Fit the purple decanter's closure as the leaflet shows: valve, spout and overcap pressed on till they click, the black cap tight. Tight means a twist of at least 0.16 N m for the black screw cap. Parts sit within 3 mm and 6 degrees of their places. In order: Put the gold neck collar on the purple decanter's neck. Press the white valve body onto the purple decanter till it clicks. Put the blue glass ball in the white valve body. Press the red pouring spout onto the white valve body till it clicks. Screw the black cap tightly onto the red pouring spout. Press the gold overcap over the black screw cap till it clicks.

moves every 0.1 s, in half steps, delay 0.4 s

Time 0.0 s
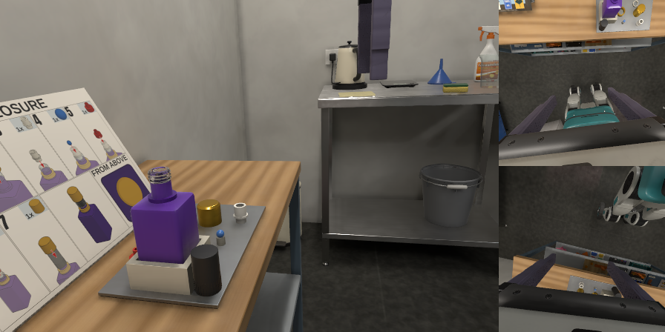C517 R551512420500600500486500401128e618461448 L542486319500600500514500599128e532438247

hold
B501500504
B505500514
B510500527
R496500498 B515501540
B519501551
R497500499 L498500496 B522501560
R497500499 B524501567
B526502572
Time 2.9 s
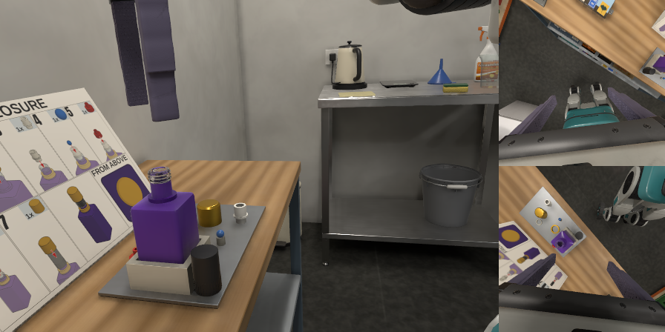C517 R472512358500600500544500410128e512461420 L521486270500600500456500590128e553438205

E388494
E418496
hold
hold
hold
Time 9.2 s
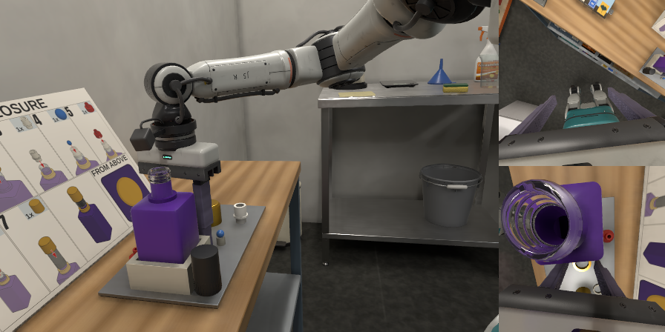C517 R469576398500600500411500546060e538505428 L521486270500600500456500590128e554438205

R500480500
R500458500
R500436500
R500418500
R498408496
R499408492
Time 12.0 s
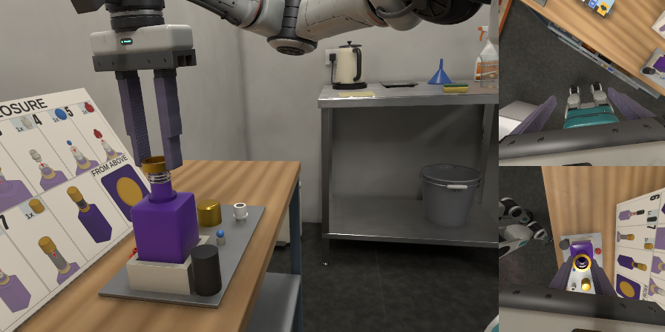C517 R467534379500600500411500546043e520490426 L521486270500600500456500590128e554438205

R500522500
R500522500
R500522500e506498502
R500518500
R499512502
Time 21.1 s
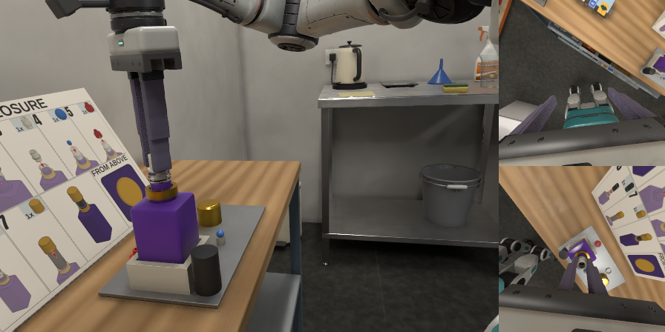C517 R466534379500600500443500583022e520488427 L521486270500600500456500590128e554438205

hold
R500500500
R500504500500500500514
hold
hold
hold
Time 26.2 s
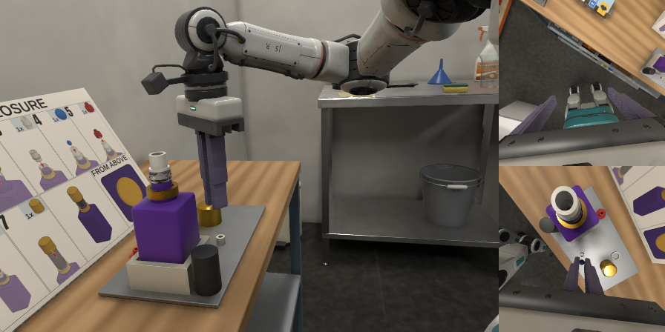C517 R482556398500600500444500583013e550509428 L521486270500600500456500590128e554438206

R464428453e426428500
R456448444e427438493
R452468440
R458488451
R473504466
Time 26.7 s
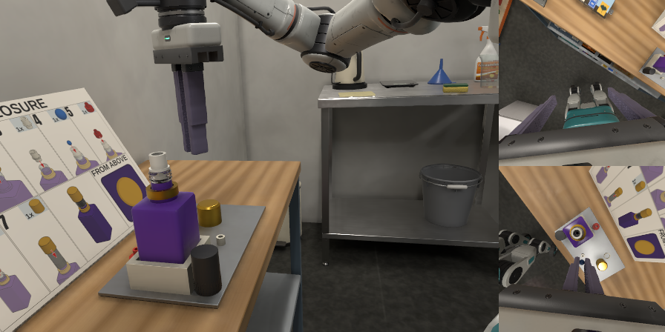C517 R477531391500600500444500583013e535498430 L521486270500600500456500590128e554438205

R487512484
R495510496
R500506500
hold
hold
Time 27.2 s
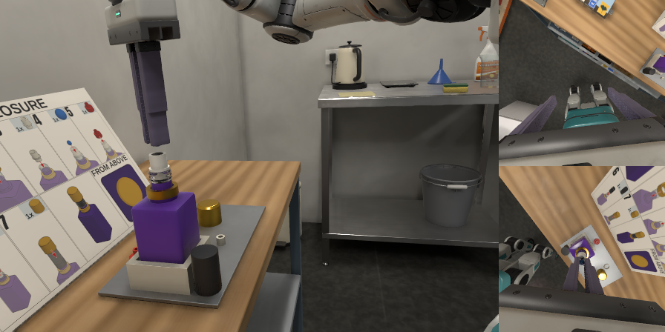C517 R467526379500600500444500583013e519485426 L521486270500600500456500590128e554438205

hold
R499504502
R500506503
R500508503
R502510501500500500509
hold
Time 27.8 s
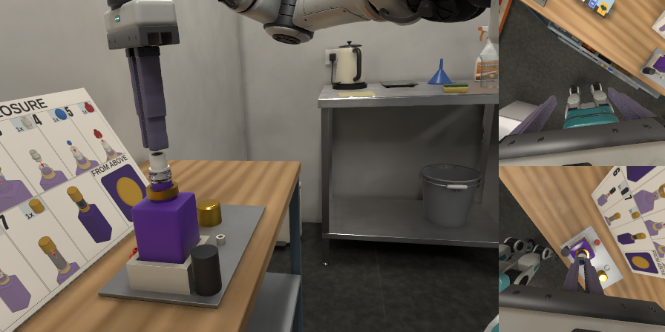C517 R467527379500600500444500583013e519485426 L521486270500600500456500590128e554438205

hold
hold
hold
hold
hold
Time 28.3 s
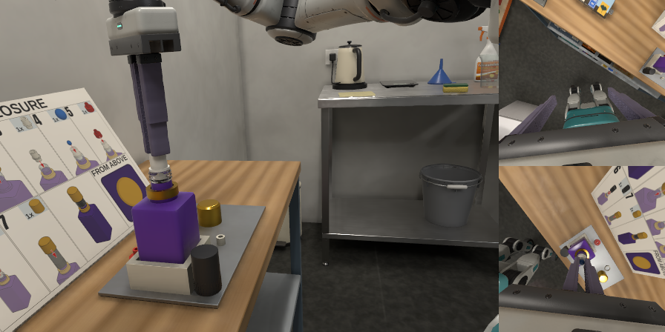C517 R467529379500600500444500583013e520486427 L521486270500600500456500590128e554438205

hold
R493482502500504500500
R483468507500510500500
R462476520500524500500
R442500534500538500509
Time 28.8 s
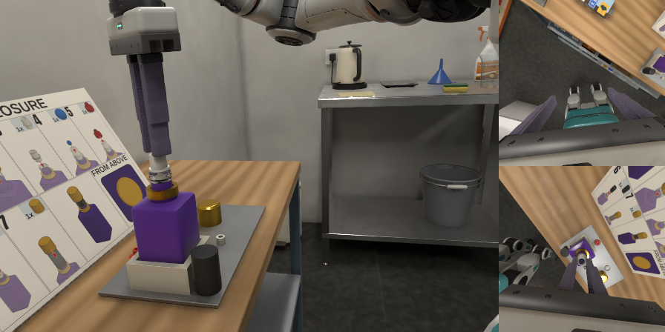C517 R467529379500600500444500583022e520486427 L521486270500600500456500590128e554438205

R440532533500544500500
R452560525502546501500
R467578519502548501500
R480586511502548501500
R488588508502548501500e504516501 Le501500498
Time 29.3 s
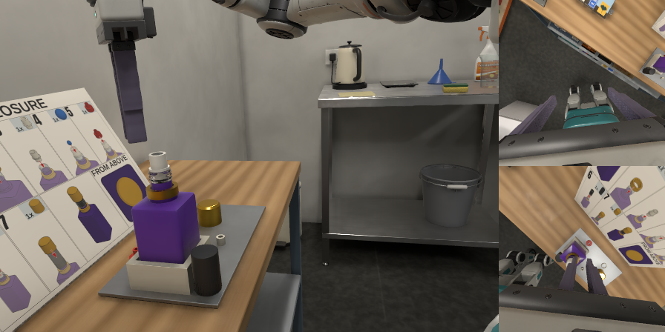C517 R457526384500600499463501593022e516483425 L521486270500600500456500590128e554438205

R492588503500548503500e504516501
R494586500499546502500e503508500
R500586503500544500500e500504497
R499570502499534502500
R500550500499522502500
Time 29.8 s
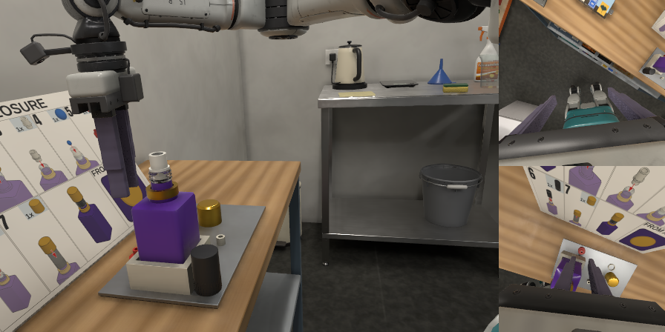C517 R450550388500600500512500599031e515484425 L521486270500600500456500590128e554438205

R501526498500512500500
hold
R500500500
hold
R500502500
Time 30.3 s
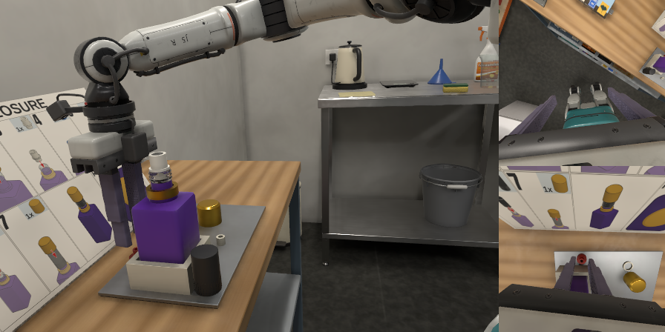C517 R450567388501600500539500592031e514484424 L521486270500600500456500590128e554438205

R500512500
R502522501
R502526501
R502524501
R500514500
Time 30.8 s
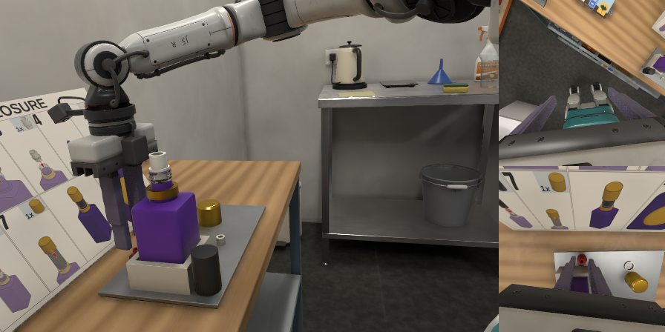C517 R450568388500600500539500592031e514484424 L521486270500600500456500590128e554438205

hold
hold
R499500502500500500477
hold
hold
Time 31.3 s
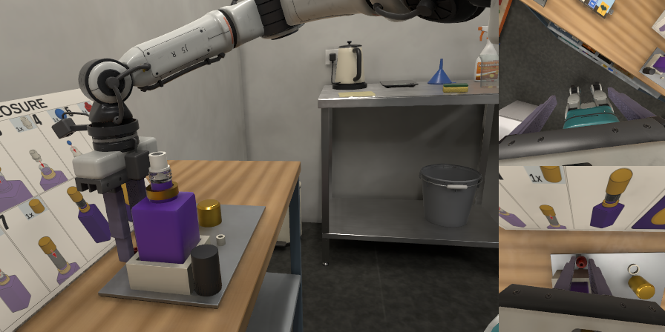C517 R450573388500600500539500592031e512483423 L521486270500600500456500590128e554438205

hold
hold
hold
hold
hold
R501480498500500500504
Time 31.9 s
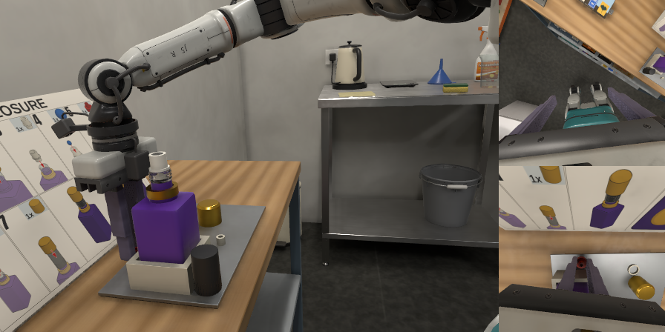C517 R450573388500600500539500592013e512482423 L521486270500600500456500590128e554438205

R501454498
R500428500
R500412500
R501404498
R504400498
R508400497
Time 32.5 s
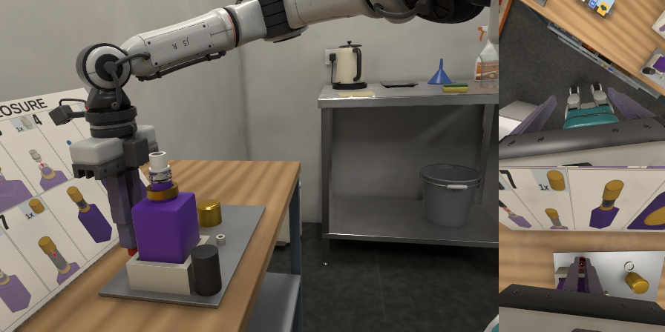C517 R450566388500600500539500592013e514484424 L521486270500600500456500590128e554438205

R515402492
R523406486
R534412479
R549434471
R560460464
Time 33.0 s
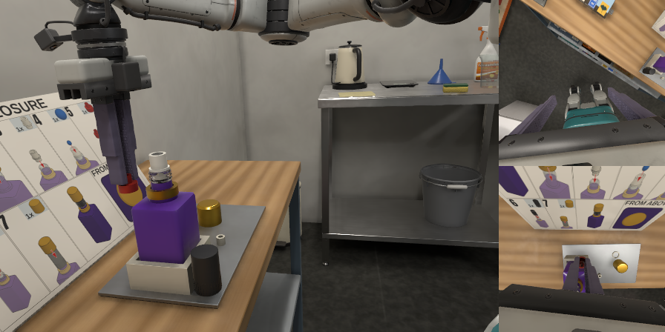C517 R451539388500600500539500592013e515486425 L521486270500600500456500590128e554438205

R550492472
R530516484
R512520492
R503514497
R500510500
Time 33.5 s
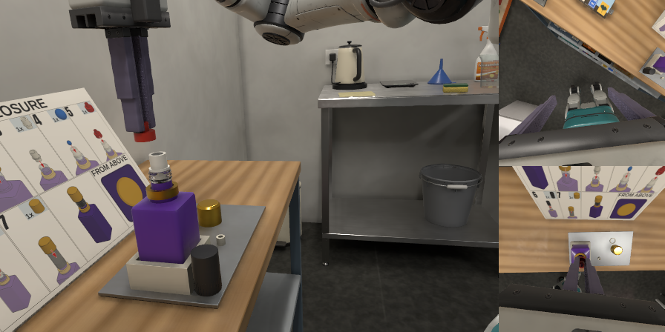C517 R463521381499600501539500592013e515485425 L521486270500600500456500590128e554438205

R500508500
hold
hold
hold
R500502500
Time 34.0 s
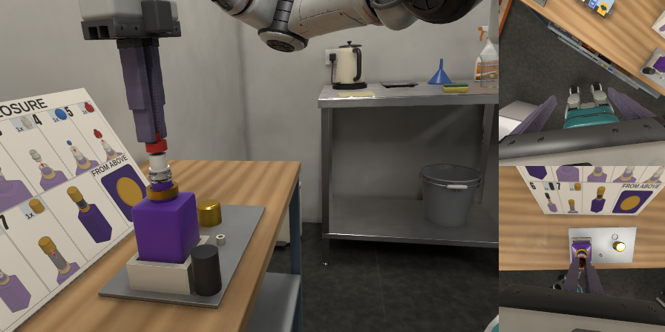C517 R466525379500600500539500592013e516488425 L521486270500600500456500590128e554438206

hold
R499504502
R499504502
R499504502
hold
R502502501
R503502500
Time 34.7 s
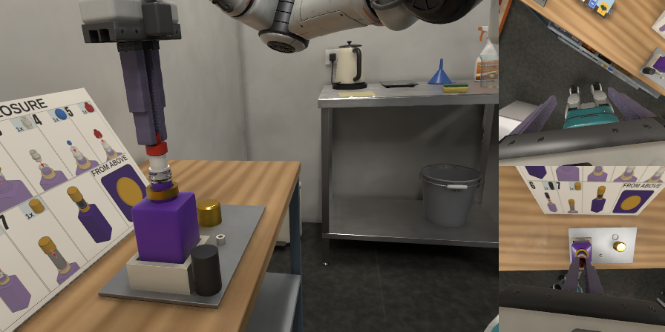C517 R466526379500600500539500592013e517488425 L521486270500600500456500590128e554438205

hold
R501502498
R500500497
hold
R498500499
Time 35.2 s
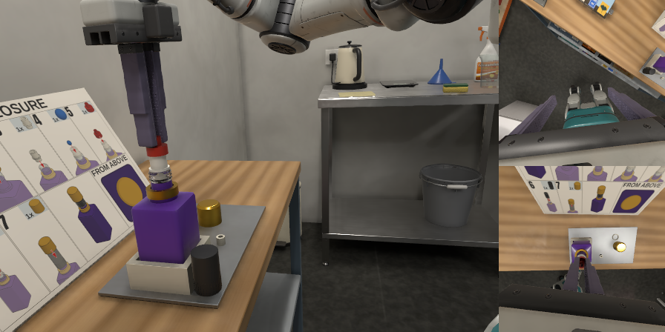C517 R466526379500600500539500592013e517489425 L521486270500600500456500590128e554438205

R497502500
R499506502
R502508501
R502506501
hold
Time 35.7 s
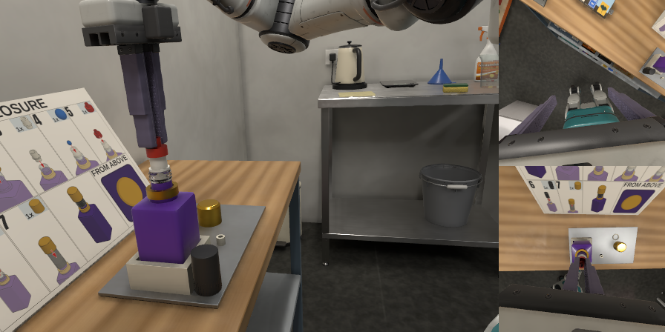C517 R466527379500600500539500592013e517489425 L521486270500600500456500590128e554438205

hold
R500512500
R500524500
R500534500
R500544500
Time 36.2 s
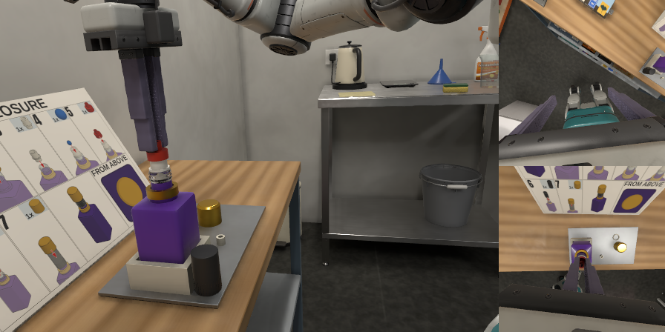C517 R466528379500600500539500592013e517489425 L521486270500600500456500590128e554438205

R500542500498500499504
hold
R500530500500500497500
R500518500
R500504500
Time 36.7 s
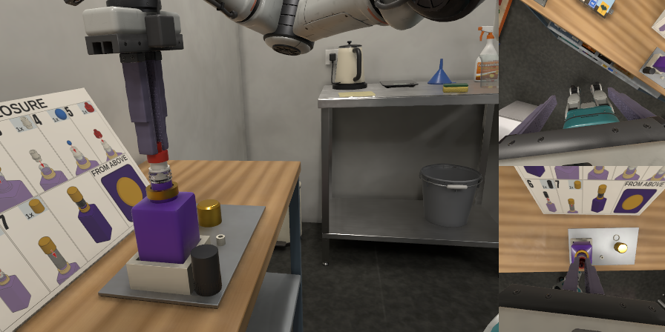C517 R466529379499600500539500592013e518490425 L522486270500600500456500590128e554438205

R500492500
R500488500
hold
hold
hold
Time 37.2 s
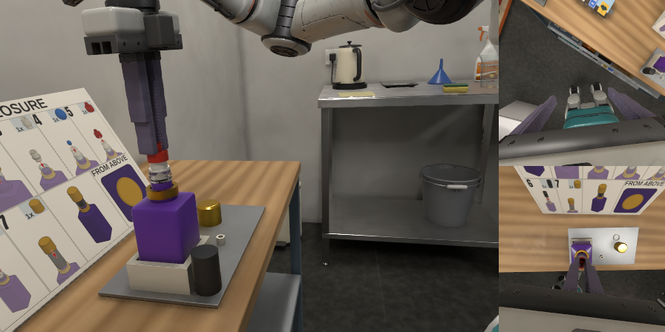C517 R466529379500600500539500592013e517490425 L521486270500600500456500590128e554438205

R500500500
R500504500500500500515
hold
hold
hold
R500498500500498500500
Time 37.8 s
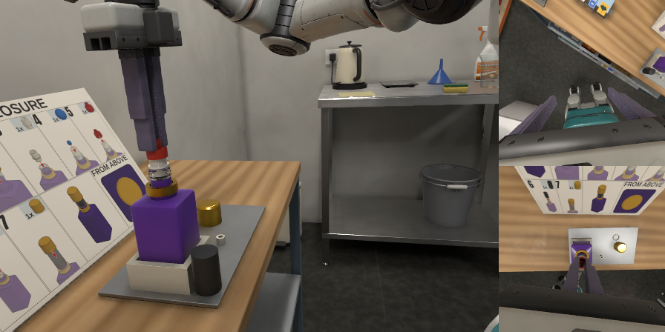C517 R466528379500600500539500592013e517490425 L521486270500600500456500590128e554438206

R501482498500492500500
R505466497500482500500
R513462491500458497500
R522470484500434497500e496472502
R530484478500424497500e502476504
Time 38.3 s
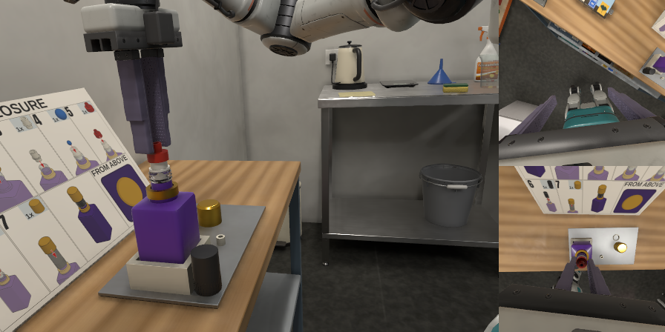C517 R466528379500600500539500592028e517490425 L521486270500600500456500590128e554438205

R538496475501422496500e500490500
R538502475500424497500e498498499
R536508473500424497526e502498501
R534518476501424496500
R531526479501422496500
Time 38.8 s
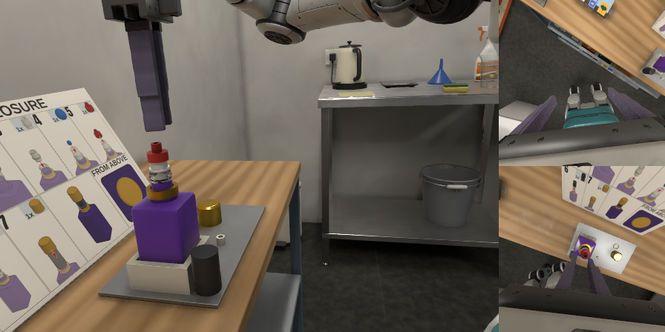C517 R470520376501600500494500600028e516484425 L521486270500600500456500590128e554438205

R526534483501422496500
R519538487501424498500
R512542492501424498500
R507544495501422498500
R500546500503422500500
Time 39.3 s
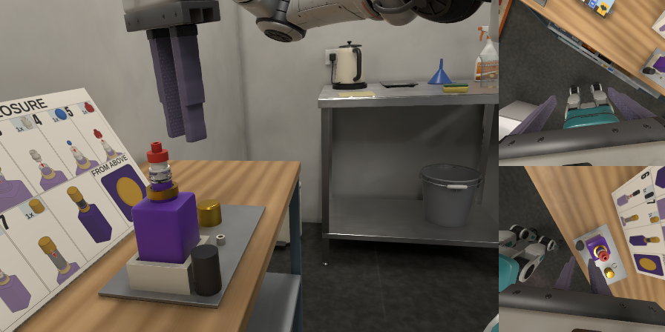C517 R480524369503600504428500570043e516484425 L521486270500600500456500590128e554438205

R496546502503424500500e510508504
R496546502503424500500e515506507
R495544503502422501500
R493544502502422501500
R493546502503422503500
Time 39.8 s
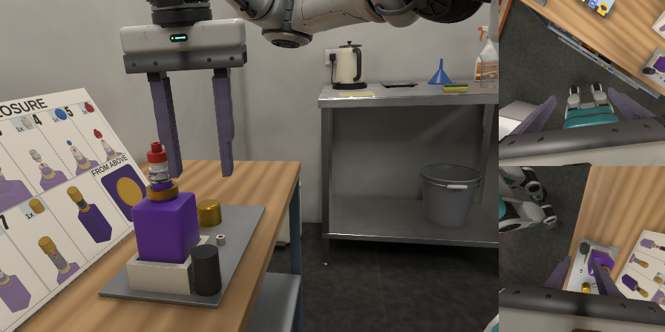C517 R483535367500600508400500503054e518487426 L521486270500600500456500590128e554438205

R495546503503422503500
R496544502502426501500
R496542502502436501500e526528504
R496536502500450503500e524532500
R497522500500472503500e517526499
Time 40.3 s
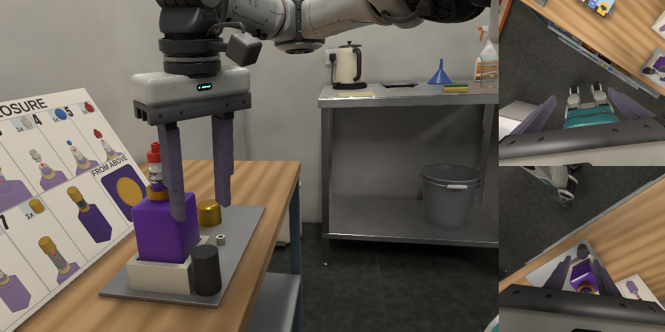C517 R481548368493599508424500435054e522490427 L521486270500600500456500590128e554438205

Re504510498
R498500499500500500500
hold
R500502500
R502516501
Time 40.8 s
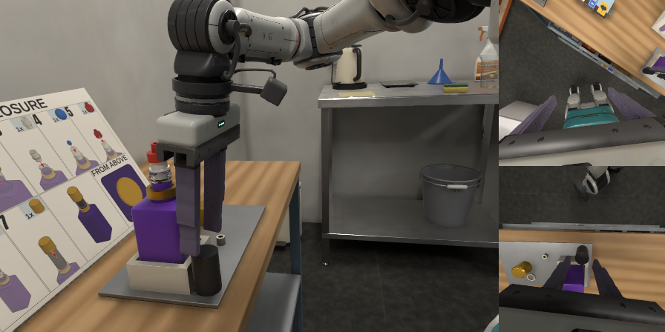C517 R480558368489599504466500406054e529497428 L521486270500600500456500590128e554438205

R502532501
R502540501e506508500
R502542501e508520497
R500536500
R500530500
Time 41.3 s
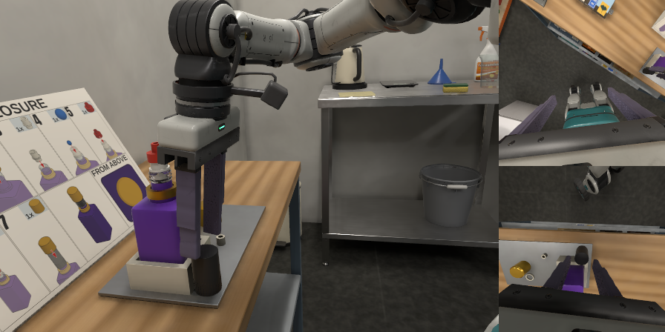C517 R480560368488599504466500406054e529497428 L521486270500600500456500590128e554438205

R500516500
hold
R500500500
R500500500500500500477
hold
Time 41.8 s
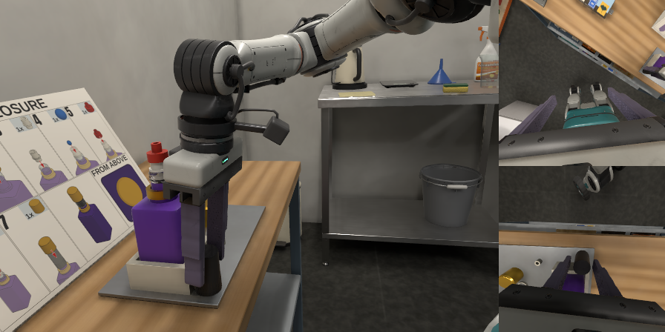C517 R480570368489599504466500406054e530499428 L521486270500600500456500590128e554438205

hold
hold
hold
hold
hold
hold
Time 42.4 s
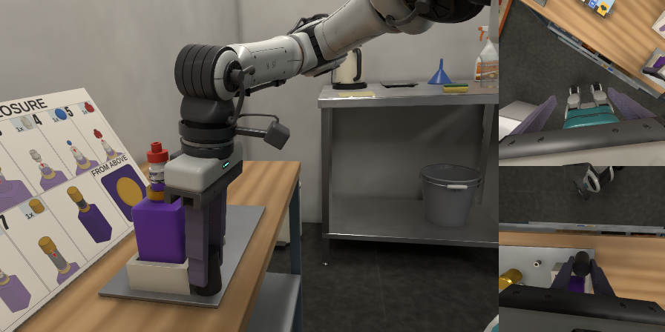C517 R480570368489599504466500406037e530499428 L521486270500600500456500590128e554438205

R506492500
R510482498
R508468499500496500500
R503452500500492500500
R501428498500482500500
R500408497501472498500
R498400499501466498500
R496398502501464498500
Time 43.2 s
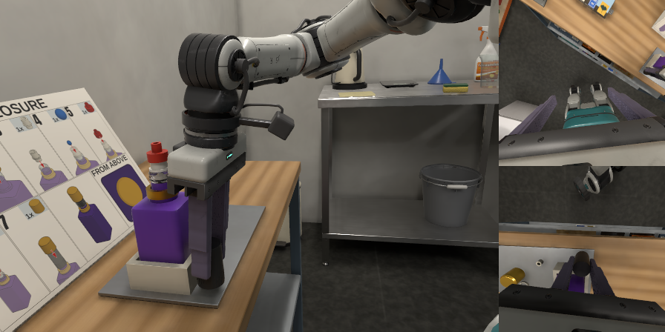C517 R482566368488599504467500406037e531501428 L521486270500600500456500590128e554438205

R493398505500466500500
R485398508500466500500
R476402516501464498500
R466410524501464498500e472450499
R450432533500466500500e485452503
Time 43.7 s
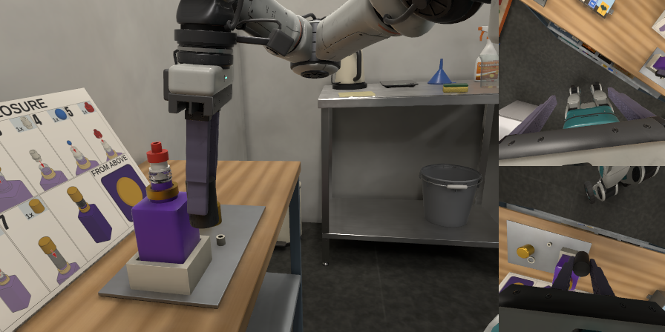C517 R481542368488599501492500400037e528500427 L521486270500600500456500590128e554438205

R441458541500470500500e490462499
R450490533502478501500
R468516522503486503500
R485526511502494501500
R496524502
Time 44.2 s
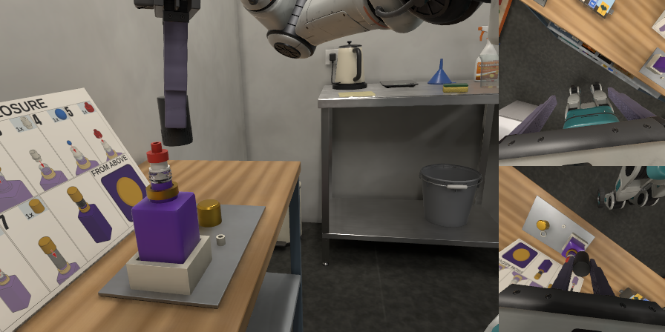C517 R474517373489599497525499403037e520490427 L521486270500600500456500590128e554438206

R500522500
R501516498
R500508500
hold
hold
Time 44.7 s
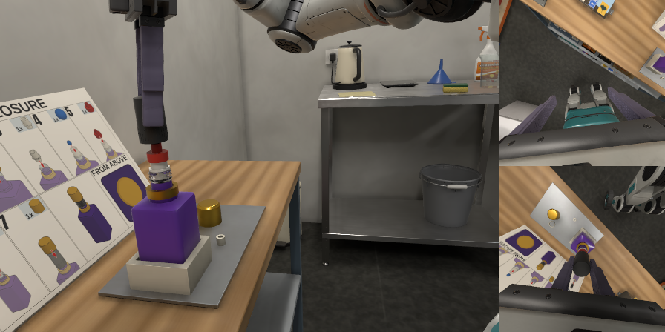C517 R466520379489599496537500407037e521489427 L521486270500600500456500590128e554438205

hold
R503504500
R503510500
R502516501
R500518500
R501520498
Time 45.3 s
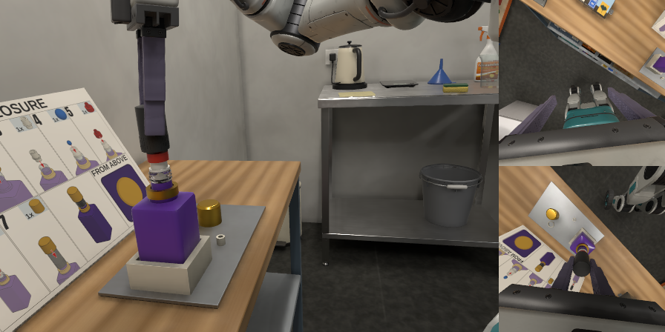C517 R466522379489599496537500407037e522490427 L521486270500600500456500590128e554438205

R500520500
R500518500
R500516500
R500514500
R500514500
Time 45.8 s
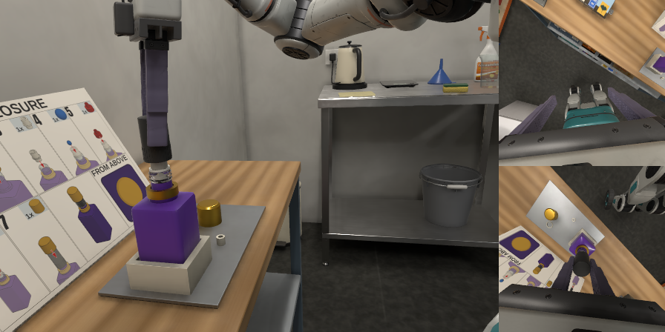C517 R466527379489599496537500407037e524492428 L521486270500600500456500590128e554438205

R500512500
R500508500500506500500
R500504500500544500500
R500504500500586500500
R500504500500606500500
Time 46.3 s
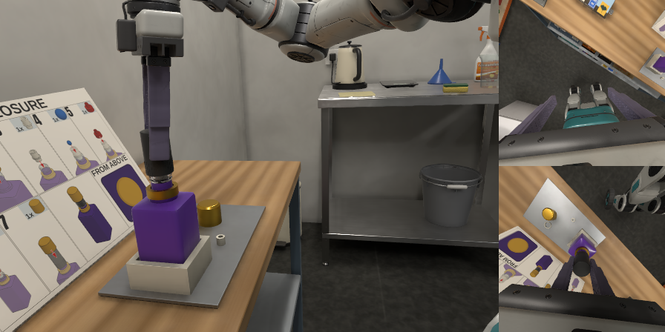C517 R466531379489599496537500407037e525493428 L521486270500600500456500590128e554438205

R502504501500610500500e483474498
R502504501500610500500
R502504501500610500500
R502504501500610500500
R502504501500610500500
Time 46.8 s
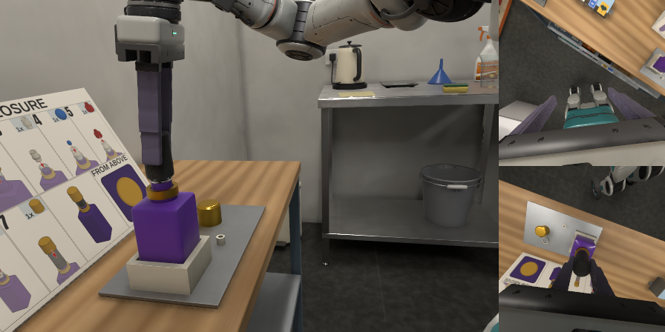C517 R466531379488599502484500401037e523492427 L521486270500600500456500590128e554438205

R502504501500610500500
R502504501500608500500
R502504501500608500500
R502504501500610500500
R503504500500610500500
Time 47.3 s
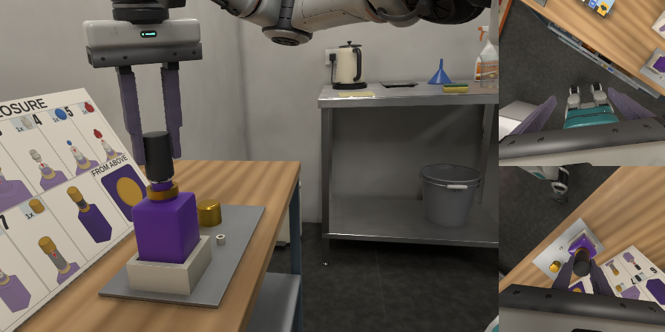C517 R467532379496599511407500463037e517485426 L521486270500600500456500590128e554438206

R503504500500610500500
R501504498500610500500
R501504498500610500500
R501504498500610500500e510508506
R500504500500610500500
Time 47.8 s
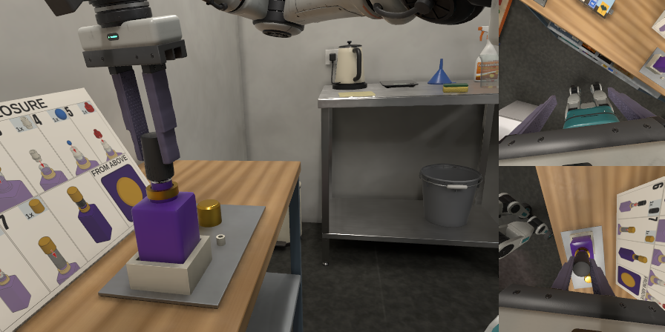C517 R467532379507599510420500560037e514482424 L521486270500600500456500590128e554438206

R500504500500610500500
R500504500500610500500e519516509
R500504500500610500500
R500504500500610500500
R500504500500610500500
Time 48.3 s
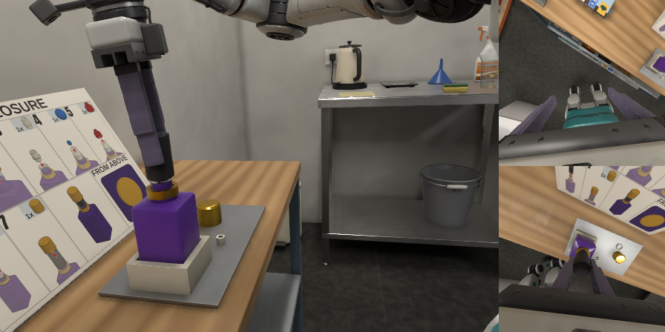C517 R467532379512599499510500599037e516484425 L521486270500600500456500590128e554438205

R500504500500610500500
R498504499500608500500e523516507
R500504500500602500500
R500504500500564500500
R500504500500524500500
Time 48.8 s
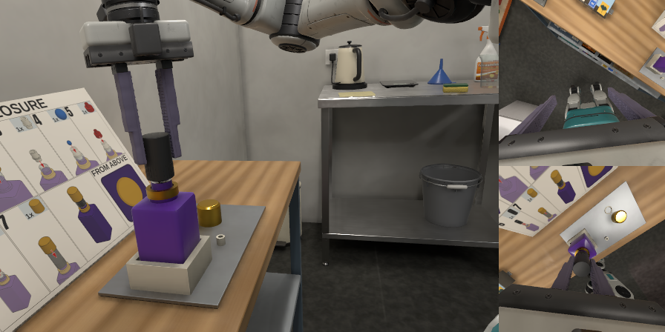C517 R467532378505599489590500543037e521489427 L521486270500600500456500590128e554438205

hold
hold
R500504500500500500513
hold
hold
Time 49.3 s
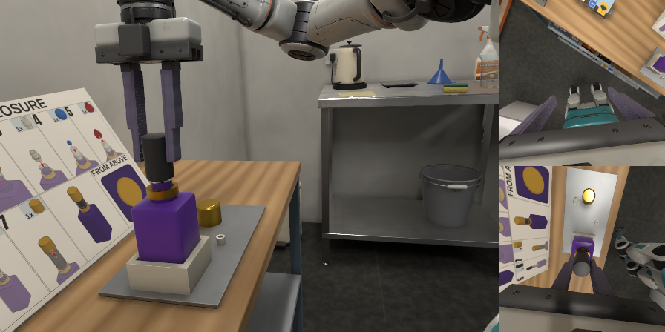C517 R467532378497599489597500475037e525492428 L521486270500600500456500590128e554438205

hold
R500502500501500498500
R502502501514500496500
R500502503522492496500
R499502502518452497500
R500502500507412498500
